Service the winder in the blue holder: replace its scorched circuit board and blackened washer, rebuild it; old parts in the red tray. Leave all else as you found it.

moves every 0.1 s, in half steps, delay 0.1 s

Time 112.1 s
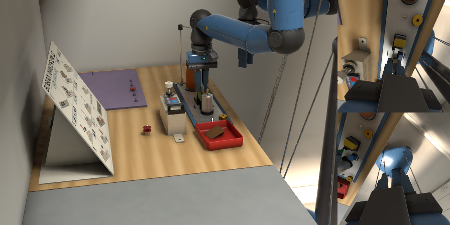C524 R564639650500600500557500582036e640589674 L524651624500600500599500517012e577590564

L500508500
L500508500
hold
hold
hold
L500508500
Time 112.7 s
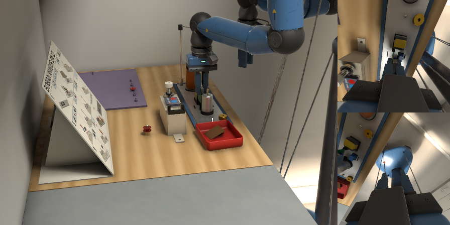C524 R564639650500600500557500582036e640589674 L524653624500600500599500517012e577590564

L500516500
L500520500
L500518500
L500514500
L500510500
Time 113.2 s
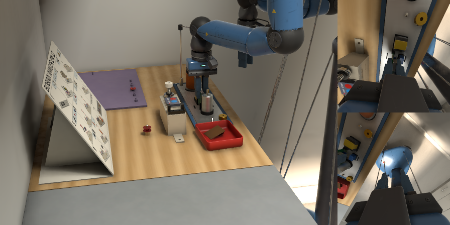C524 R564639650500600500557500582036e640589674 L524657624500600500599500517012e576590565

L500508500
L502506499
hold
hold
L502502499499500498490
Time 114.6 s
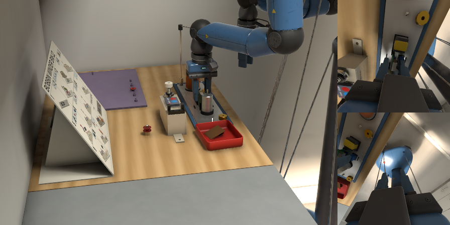C524 R564639650500600500557500582036e640589674 L524659624500600500599500517030e576590565

L499452498500500500540
L491432489501500502540
L484422477501500502540
L480420465500500500540
L476424459498500501534
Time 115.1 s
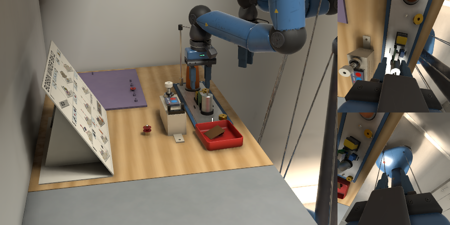C524 R564639650500600500557500582036e640589674 L522645622499600501599501517046e578590564

L477436460
L479450468
L481470476
L481490479
L469504471
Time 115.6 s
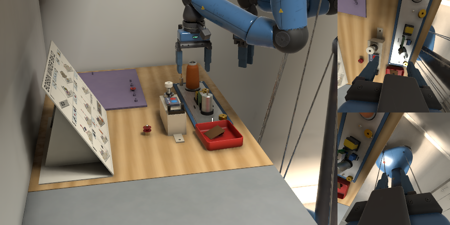C524 R564639650500600500557500582036e640589674 L516630612499600501599501517080e579590566

L455512462
L443518454
L441520451499500498500
L450518458
L464512470
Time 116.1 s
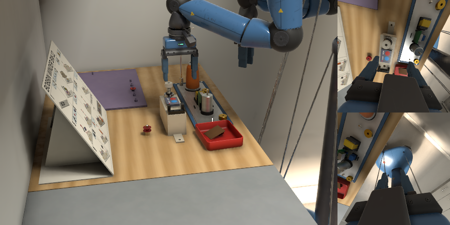C524 R564639650500600500557500582036e640589674 L504633602500600500599500517080e576590571

L482506485
L495502496
hold
hold
L500518500
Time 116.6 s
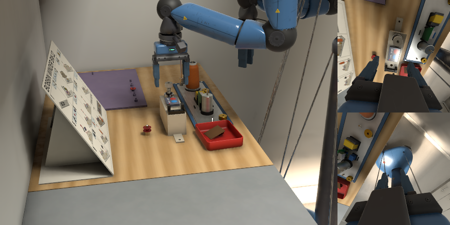C524 R564639650500600500557500582036e640589674 L499635598500600500599500517080e574591573

L500538500
L500552500
L500554500
L502546499
L502538499
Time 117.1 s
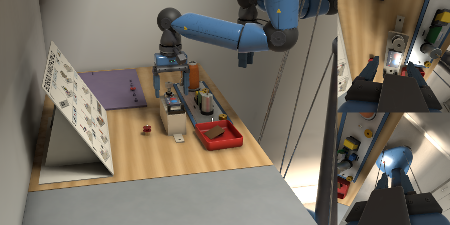C524 R564639650500600500557500582036e640589674 L499645598500600500599500517080e575591573

L500534500
L500532500
L500528500
L500524500
L500514500
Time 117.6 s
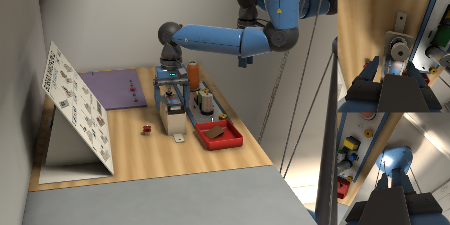C524 R564639650500600500557500582036e640589674 L499655598500600500599500517080e575591573

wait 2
L500500500500500500460
L500500500500500500460
L500498500500500500460
hold
L502500499500500500460
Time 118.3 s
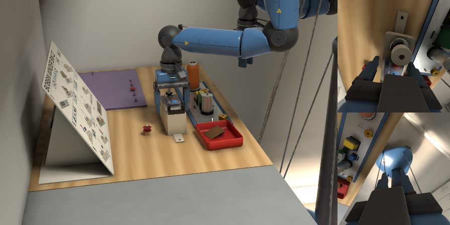C524 R564639650500600500557500582036e640589674 L499657598500600500599500517074e575591573

L500500500500500500460
L500500500500500500490
L500500500500500500490
L500500500500500500490
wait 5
L500484500
L500466500
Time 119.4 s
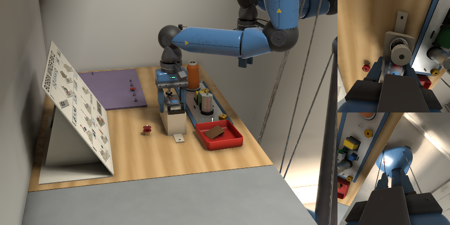C524 R564639650500600500557500582036e640589674 L499656598500600500599500517058e575591573

L502456503
L508452509
L517444520
L526436533498502501500
L537430543
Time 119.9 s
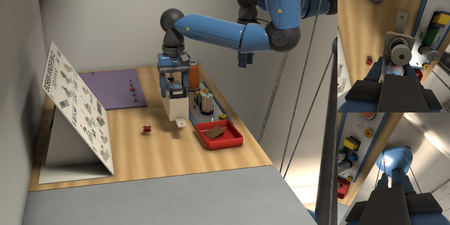C524 R564639650500600500557500582036e640589674 L502643601499600500599501517058e576590572

L544430548499500498500
L554444557
L561462564500500500500
L564484567503500501500
L562500563503500498500
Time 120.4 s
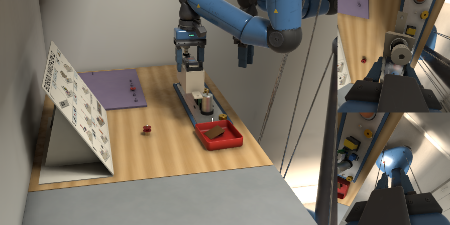C524 R564639650500600500557500582036e640589674 L516629616498600498599502516058e576590568

L550506550
L536508534503500498500
L518504519
L506500506
hold
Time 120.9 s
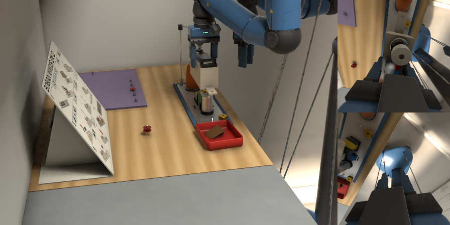C524 R564639650500600500557500582036e640589674 L526630626499600500599501516058e575590565

L500500500
L500502500
L500514500
L500530500
L500540500
L502544499
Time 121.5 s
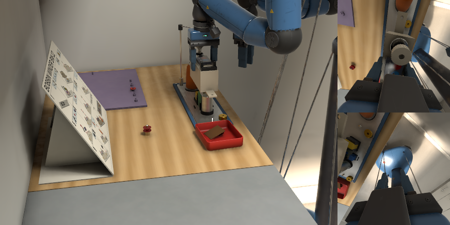C524 R564639650500600500557500582036e640589674 L525634626500600500599500516058e575590565

L502546499
L500544500
L500542500
L500540500
L500528500
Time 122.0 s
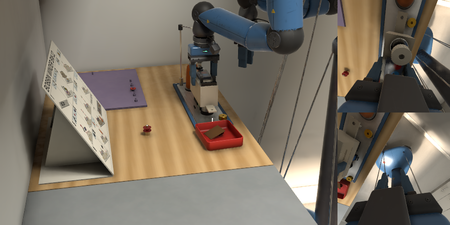C524 R564639650500600500557500582036e640589674 L525647626500600500599500516058e576590564

L500516500
L500510500
L502508499
hold
L500500500
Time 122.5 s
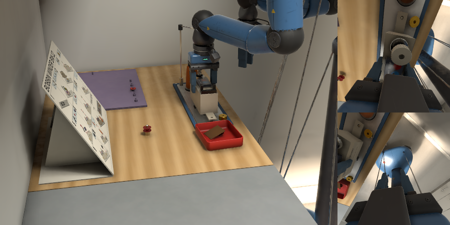C524 R564639650500600500557500582036e640589674 L526652626500600500599500516058e576590564

hold
hold
L501502502
L501506502
L500508500
L500506500
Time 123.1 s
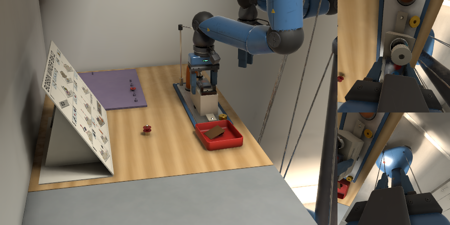C524 R564639650500600500557500582036e640589674 L526654626500600500599500516058e576590564

L500508500
L500510500
L500514500
L500518500
hold
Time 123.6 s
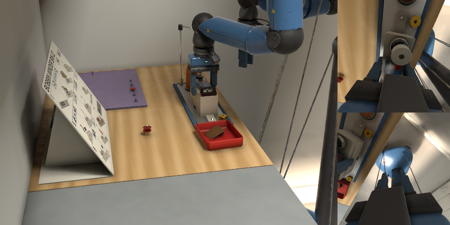C524 R564639650500600500557500582036e640589674 L526654626500600500599500516058e576590564

hold
L500510500
L500506500
L500500500
L500494500
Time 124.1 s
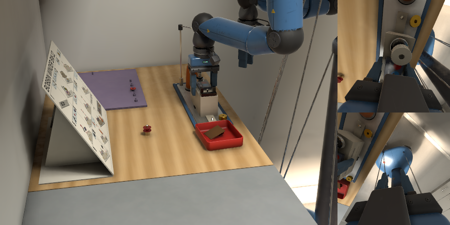C524 R564639650500600500557500582036e640589674 L526654626500600500599500516058e576590564

hold
hold
hold
L500494500500500500518
hold
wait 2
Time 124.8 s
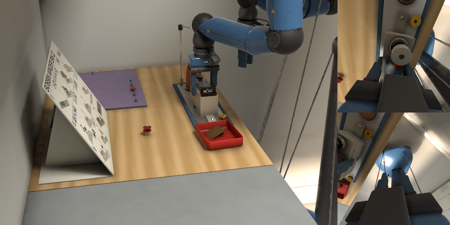C524 R564638650500600500557500582036e640589674 L526654626500600500599500516058e576590564

L502500499
hold
hold
L500500500
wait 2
R482506506500512500500 L500474500
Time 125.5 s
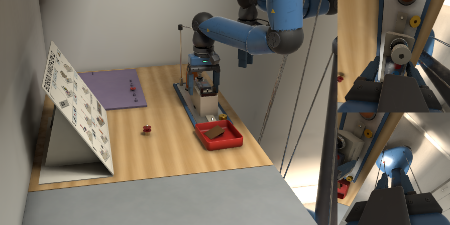C524 R564639650500600500557500582036e640589674 L526654626500600500599500516076e576590564

R464514509500524500500 L502450499
R453518511500528500500 L501438495
R451518512500532500500 L503438489500500500475
R450518513500534500500 L511456471
R450520513500532500500 L519476449
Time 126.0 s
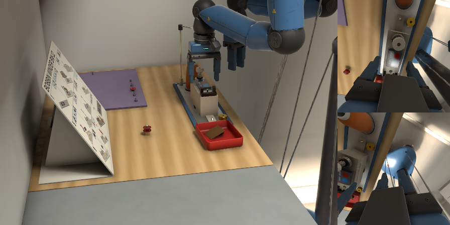C524 R555642653500600500573500568036e632590670 L526641625499600500599501516076e577590563

R452520509501532502500 L526492434499492498500
R453520507501532502500 L529500430500484500500
R454520504501532502500 L528506437500474500476
R454520501500530500500 L527508447500466500500
R456520500500528500500 L524510454500464500500
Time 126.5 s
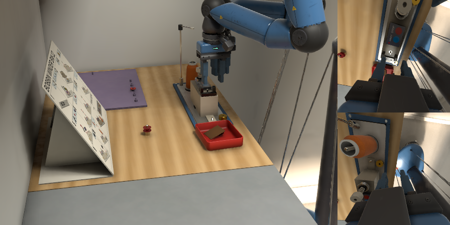C524 R541648655500600500591500542036e620591668 L533639609500600501596500528037e590585553

R456520500500528500500 L523512456498464501500
R461520497500526500500 L520518463498462501500
R467516496501522502500 L518526471500462500500
R482508497501512502500 L511536482500464500500
R495502499 L506544494500464500500
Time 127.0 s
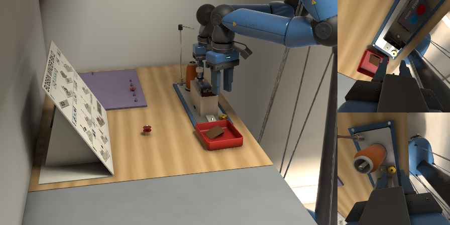C524 R530654655500600500598500518036e609590666 L538643598500600500580500560036e601580548

L503546501500466500500
L499540503500470500500
L499524503500482500500
hold
hold
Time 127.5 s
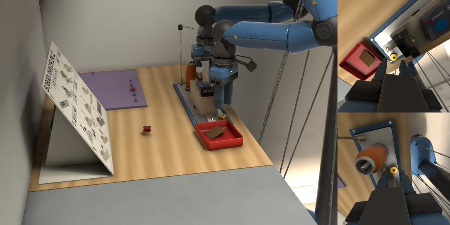C524 R529654655500600500599500517036e608590666 L539654597500600500560500580036e601580548

hold
R500512500 L502512499
R500526500 L502526499
R499530498 L500530500
R499530498 L500530500
